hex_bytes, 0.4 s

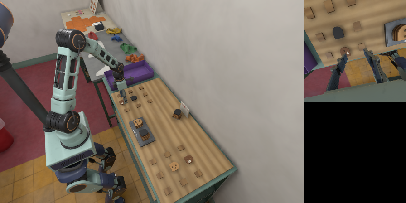R -242 880 864, 0 100 -1, 44 -1 -90, 65. Base. Camera 995, -2 73 68, 100 3 0

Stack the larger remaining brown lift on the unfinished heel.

7C35959FD80080080087C800800800
